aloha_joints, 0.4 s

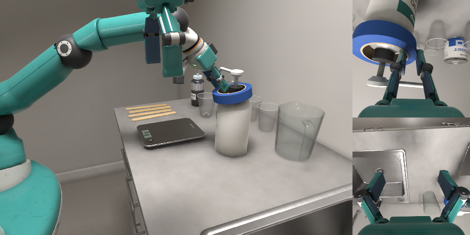R joints -14 25 45 -21 114 6, 474 -246 324, 0 0 -100, 0 100 0, 96. L joints -26 56 35 -36 63 39, 730 21 202, 62 1 -78, -15 98 -10, 18. Torso joints 514. Camera 380 -589 396, 29 87 -40, 94 -33 -2
[-0.458, 0.986, 0.606, -0.628, 1.104, 0.677, 0.19, -0.245, 0.430, 0.778, -0.373, 1.996, 0.101, 1.00, 0.514]

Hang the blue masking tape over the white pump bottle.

[-0.458, 0.985, 0.607, -0.628, 1.103, 0.678, 0.34, -0.245, 0.430, 0.777, -0.373, 1.996, 0.101, 1.00, 0.515]
